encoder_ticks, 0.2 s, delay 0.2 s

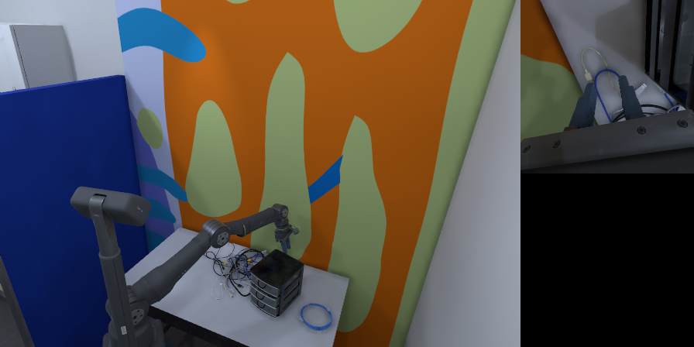R joints 68 75 18 -13 82 -106, 275 -777 154, -18 -17 -97, -63 78 -2, 34. Camera -946 -96 1227, 84 -35 -42, -37 -93 4
2825,2899,2253,1897,2981,844,34

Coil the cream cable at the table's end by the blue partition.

2811,2982,2241,1723,2849,842,34
